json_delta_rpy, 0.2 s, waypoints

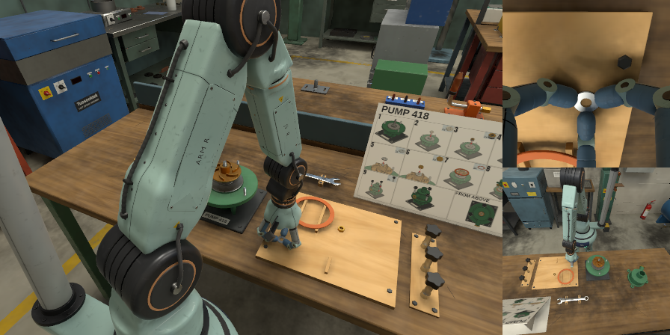R 299 -101 0, 0 -1 -100, 49 87 0, 18, tips 0 -18 133, 15 9 133, -15 9 133. Base. Camera -199 -261 653, 71 35 -61, 43 -90 -2

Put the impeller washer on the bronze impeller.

{"arm": {"position": {"x": 0.1, "y": -0.1, "z": -0.5}, "rotation": {"roll": 0.2, "pitch": 0.1, "yaw": -0.7}, "grip": 0.02, "thumb": {"thumb_x": 0.0, "thumb_y": 2.0, "thumb_z": -1.9}, "index": {"index_x": -3.0, "index_y": -2.0, "index_z": -3.0}, "middle": {"middle_x": 5.0, "middle_y": -2.9, "middle_z": -2.9}}, "base": {"forward": -0.1, "left": 0.0, "turn_left": 0.0}}
